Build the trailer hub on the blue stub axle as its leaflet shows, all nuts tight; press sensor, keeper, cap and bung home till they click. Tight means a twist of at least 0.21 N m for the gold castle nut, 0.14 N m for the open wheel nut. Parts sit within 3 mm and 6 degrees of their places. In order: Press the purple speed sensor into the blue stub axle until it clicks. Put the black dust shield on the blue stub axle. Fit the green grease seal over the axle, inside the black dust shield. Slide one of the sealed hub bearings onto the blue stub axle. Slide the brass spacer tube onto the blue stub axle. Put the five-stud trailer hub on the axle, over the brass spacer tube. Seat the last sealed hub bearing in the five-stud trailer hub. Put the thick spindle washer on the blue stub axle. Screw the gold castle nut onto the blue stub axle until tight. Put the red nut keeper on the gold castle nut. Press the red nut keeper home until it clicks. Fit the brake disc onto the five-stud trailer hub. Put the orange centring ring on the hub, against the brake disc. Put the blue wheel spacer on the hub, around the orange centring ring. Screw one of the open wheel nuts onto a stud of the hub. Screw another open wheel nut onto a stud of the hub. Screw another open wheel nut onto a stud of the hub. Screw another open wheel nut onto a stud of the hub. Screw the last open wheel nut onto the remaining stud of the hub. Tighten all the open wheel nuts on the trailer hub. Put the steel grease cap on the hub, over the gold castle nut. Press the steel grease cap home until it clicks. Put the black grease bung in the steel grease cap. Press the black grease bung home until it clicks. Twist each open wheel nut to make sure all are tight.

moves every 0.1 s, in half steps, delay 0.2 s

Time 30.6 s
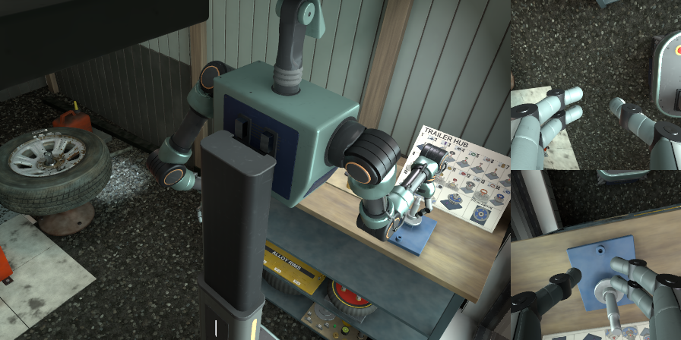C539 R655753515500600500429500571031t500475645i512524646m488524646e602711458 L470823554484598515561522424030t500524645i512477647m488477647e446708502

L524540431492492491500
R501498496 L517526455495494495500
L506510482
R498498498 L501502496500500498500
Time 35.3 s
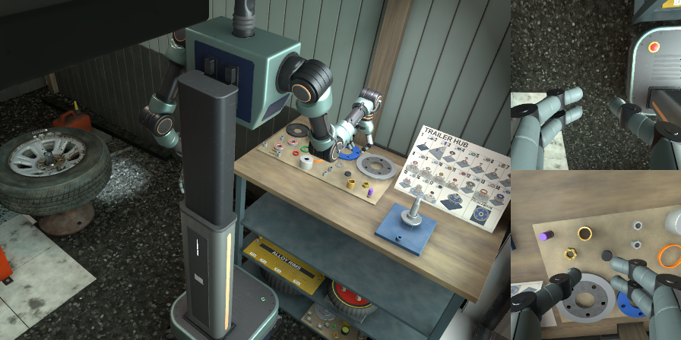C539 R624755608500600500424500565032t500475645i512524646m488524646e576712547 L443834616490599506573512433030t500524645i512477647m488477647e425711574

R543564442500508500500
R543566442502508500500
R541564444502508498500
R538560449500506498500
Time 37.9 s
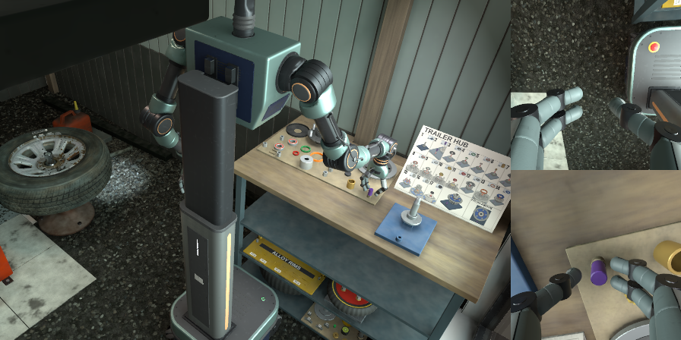C539 R642790585500600500431500572030t500476645i512523646m488523646e586711532 L443834616490599506573512433030t500524645i512477647m488477647e425711574

Rt500504500i500496500m500496500
Rt500504500i500495500m500495500
Rt500504500i500495500m500495500
Rt500504500i500495500m500495500
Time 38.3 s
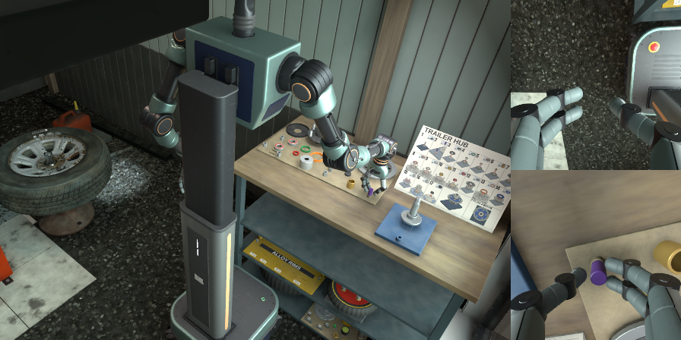C539 R642790585500600500431500572019t500482645i512518646m488518646e586711532 L443834616490599506573512433030t500524645i512477647m488477647e425711574

Rt500504500i500495500m500495500
Rt500499500i500495500m500500499
Rt500501500i500499500m500499500
Rt500507497i500496498m500495498
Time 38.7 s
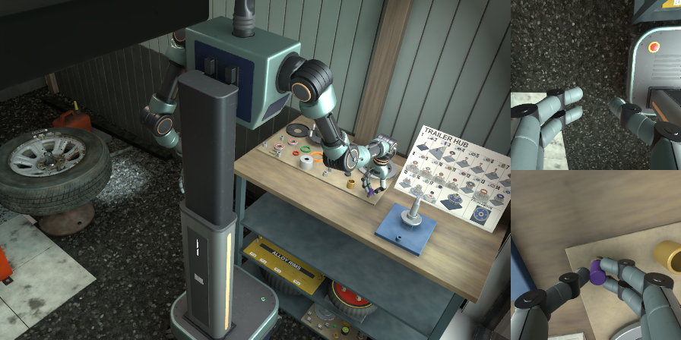C539 R642790585500600500431500572011t500485646i512513647m488513647e586711532 L443834616490599506573512433030t500524645i512477647m488477647e425711574

Rt500513495i500493497m500491497
hold
Ri500492497m500491497
hold
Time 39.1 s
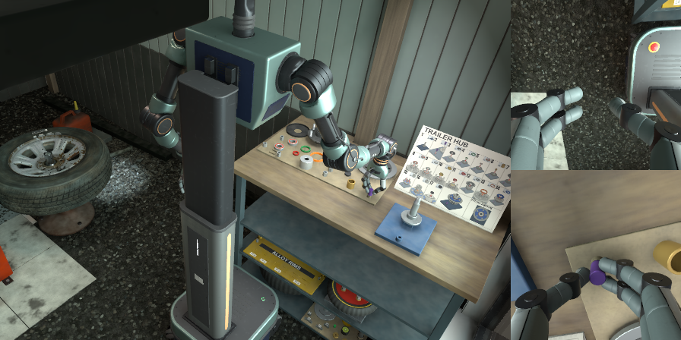C539 R642790585500600500431500572008t500487645i512511647m488513646e586711532 L443834616490599506573512433030t500524645i512477647m488477647e425711574

hold
R497468488
R496444472
R492450436500504500500
R487474403500508502500t500512495i500491496m500490496
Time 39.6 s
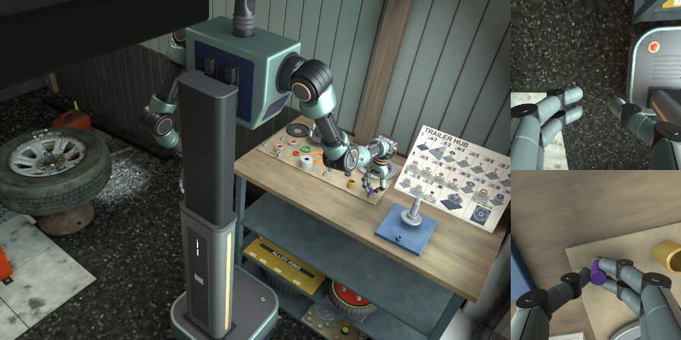C539 R642788584500600500431500572008t500487645i512511647m488512646e586711531 L443834616489599506573512433030t500524645i512477647m488477647e425711574

R489488384500508502500t500513494i500489495m500488495
R495492384500506500500t500514494
R506494386500506500500
R517494388500508500500
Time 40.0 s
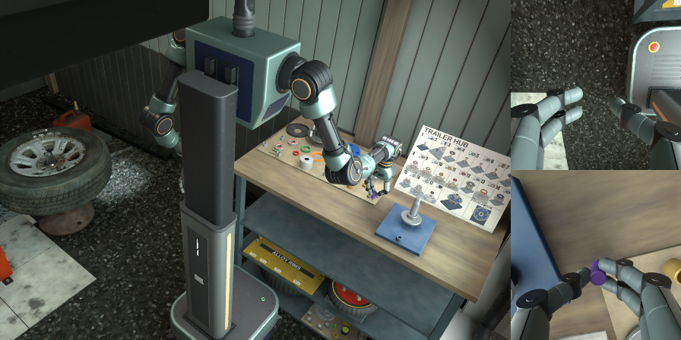C539 R641781567500600500434500575007t500487645i512511646m488512646e586711510 L443834616490599506573512433030t500524645i512477647m488477647e425711574

R530492393500508500500
R541492397500506502500
R552494399500506502500
R557496404500506500500
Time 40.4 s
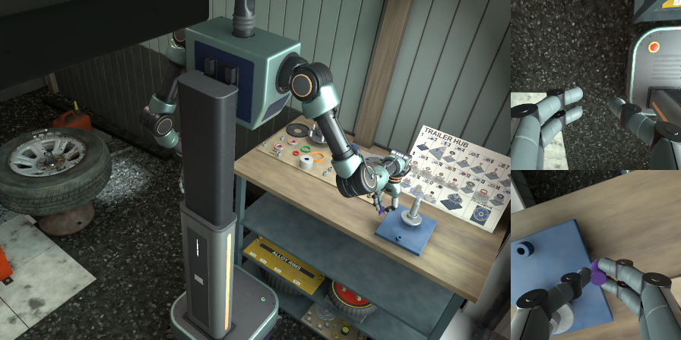C539 R644780543500600500438500578007t500487645i512511646m488512646e591700488 L443834616490599506573512433030t500524645i512477647m488477647e425711574

R547506422498506500500
R530514449498506500500
R513512475
hold
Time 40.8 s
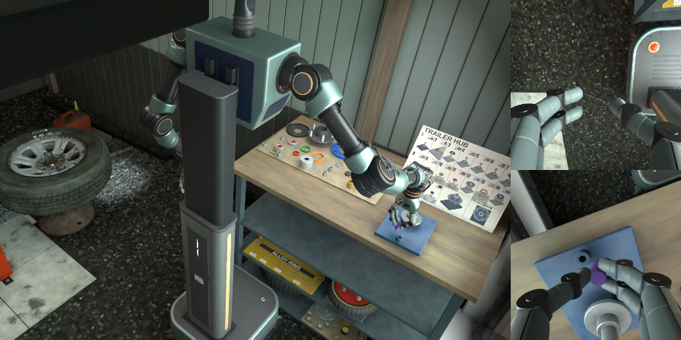C539 R654780524499600500441499581007t500487645i512511646m488512646e597689480 L443834616489599506573512433030t500524645i512477647m488477647e425711574

R498500500500500498500
R498498500
hold
hold
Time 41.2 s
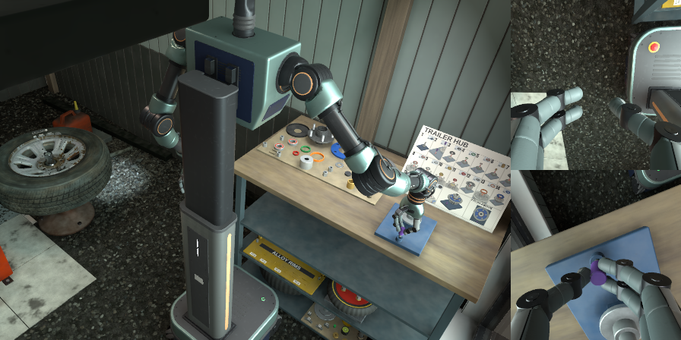C539 R656782521499600500443500582007t500487645i512511646m488512646e598689480 L443834616489599506573512433030t500524645i512477647m488477647e425711574

hold
R498498502
hold
R497498503
hold
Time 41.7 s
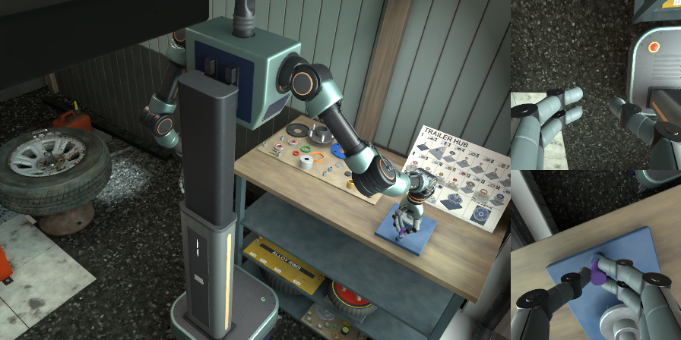C539 R657782521500600500442500582007t500487645i512511646m488512646e598689480 L443834616489599506573512433030t500524645i512477647m488477647e425711574

hold
hold
R500506500502500500500
R500514502504500499500
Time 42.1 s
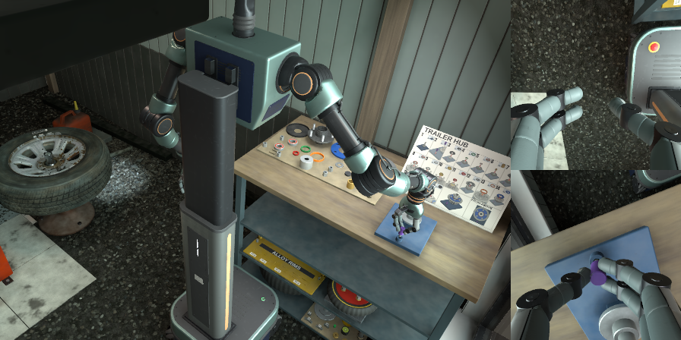C539 R656782521500600500442500582007t500487645i512511646m488512646e597689480 L443834616489599506573512433030t500524645i512477647m488477647e425711574

R500518502
R500518502
R498512500
hold
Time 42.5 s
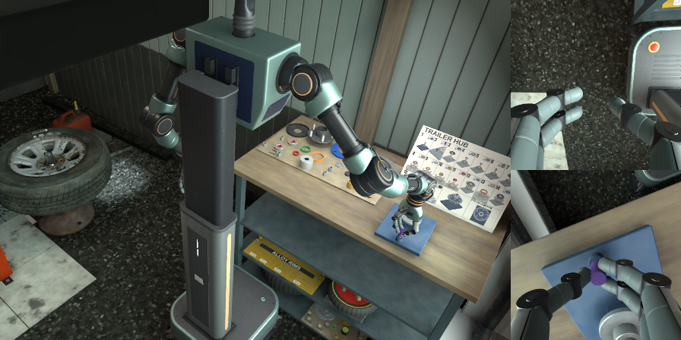C539 R657785521500600502443499582007t500487645i512511646m488512646e597691482 L443834616490599506573512433030t500524645i512477647m488477647e425711574

hold
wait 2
R500508500t500522488i500483492m500481491
R500516500t500531480i500475487m500473485
R498522500t500531480i500475487m500472485
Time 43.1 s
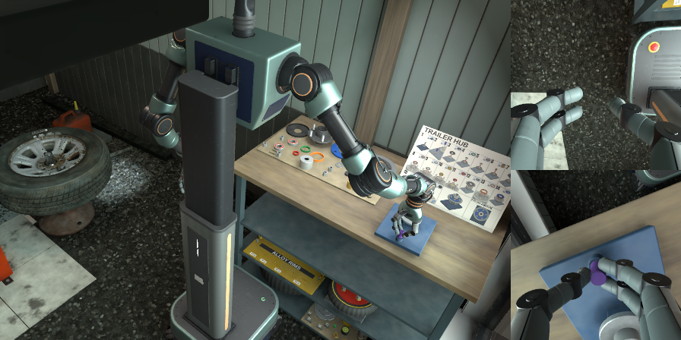C539 R657787521500600502442499582007t500487645i512511646m488512646e596692483 L443834616489599506573512433030t500524645i512477647m488477647e425711574

R496528501t500532479i500474486m500471484
R498526500t500532479m500472486
R498526500
hold
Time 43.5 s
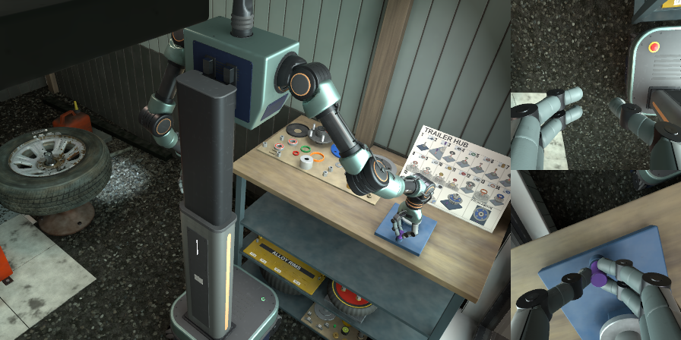C539 R657788521501600502442499582004t500489644i512510645m488511645e596694485 L442834616490599506573512433030t500524645i512477647m488477647e425711574

hold
R496508501
R496494501
R497494503
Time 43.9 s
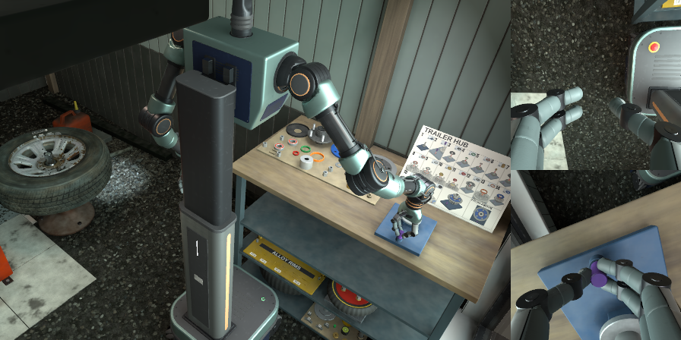C539 R657788521501600502442499582004t500489644i512510645m488511645e596694485 L442834616490599506573512433030t500524645i512477647m488477647e425711574

R497494503
hold
hold
Rt500525485i500480490m500478489
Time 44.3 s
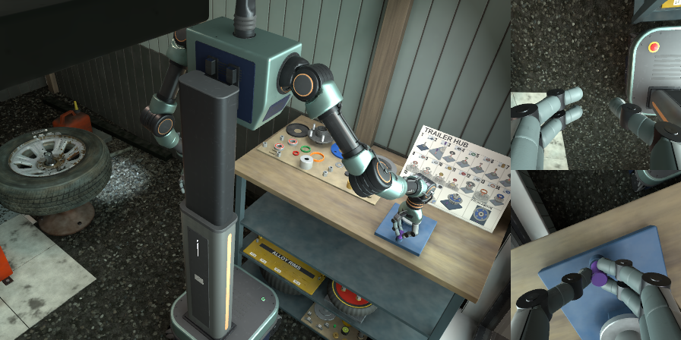C539 R657788521500600502442498582004t500489644i512510645m488512646e596693483 L443834616489599506573512433030t500524645i512477647m488477647e425711574

Rt500509496i500493497m500492497
Rt500499500i500501500m500501500
Rt500499500i500502500m500502500
Rt500498500i500503500m500503500
Rt500497499i500504500m500504500
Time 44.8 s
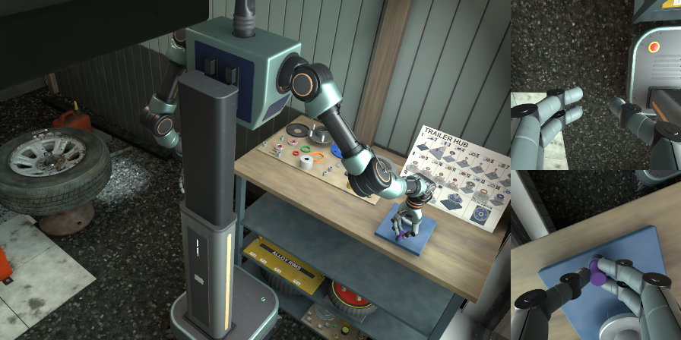C539 R657787521500600502442499582008t500486645i512511646m488513646e596693483 L443834616489599506573512433030t500524645i512477647m488477647e425711574

Rt500487500i500515500m500514500
Rt500476500i500524500m500521500
Rt500473501i500527500m500526500
Rt500473500i500528500m500527500
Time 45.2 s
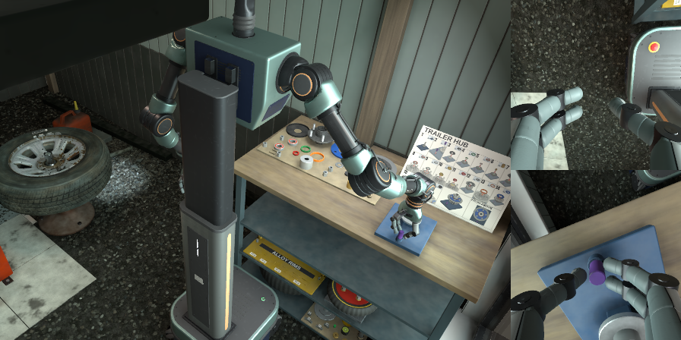C539 R657787521500600502442499582026t500478645i512520646m488521646e596693483 L443834616489599506573512433030t500524645i512477647m488477647e425711574

Rt500474500i500527500m500527500
Rt500475501i500525501m500527500
Rt500480501i500524500m500521500
Rm500516499
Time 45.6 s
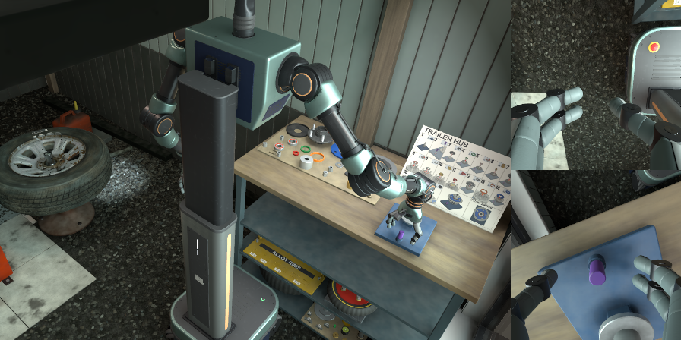C539 R657787521500600502442499582093t500444646i512554647m488554647e596693483 L443834616489599506573512433030t500524645i512477647m488477647e425711574

Rt500492499
Rt500496499m500503500
hold
hold
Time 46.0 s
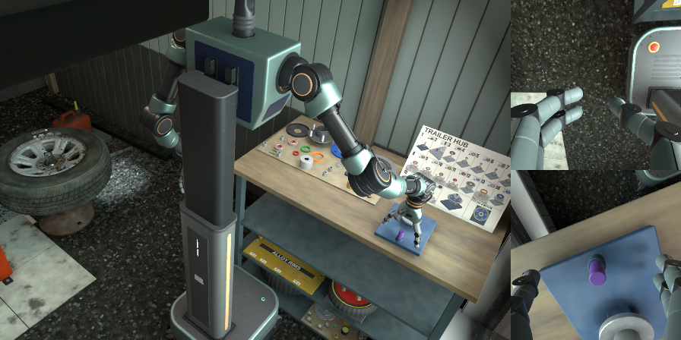C539 R657787521500600502442499582126t500426646i512574647m488574646e596693483 L443834616490599506573512433030t500524645i512477647m488477647e425711574

R498494500
R493474508500498500500
R484456522
R464462549500494500500
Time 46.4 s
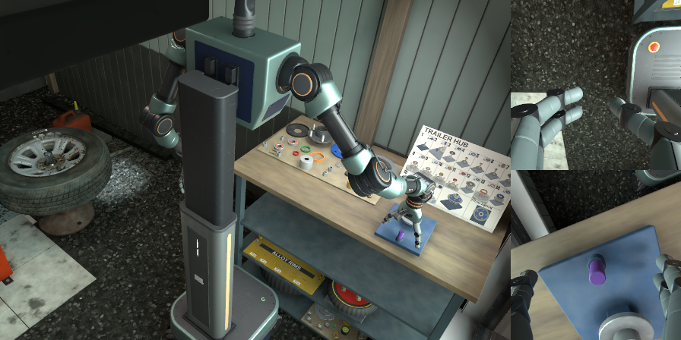C539 R657786522500600502442499582126t500425645i512574647m488574647e596693483 L443834616489599506573512433030t500524645i512477647m488477647e425711574

R445476575500492500500
R436486590500492500500
R437488596500490500500
R443490596500490500500
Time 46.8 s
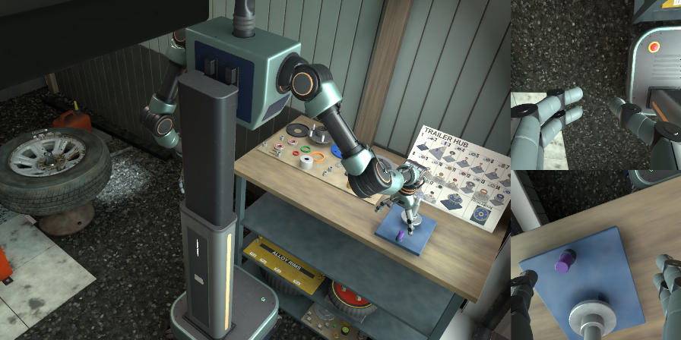C539 R649780533500600502439499579126t500425645i512574647m488574647e595691481 L443834616489599506573512433030t500524645i512477647m488477647e425711574

R448488601498490500500
R459488603498490500500
R468488605500490500500
R478490605500490500500
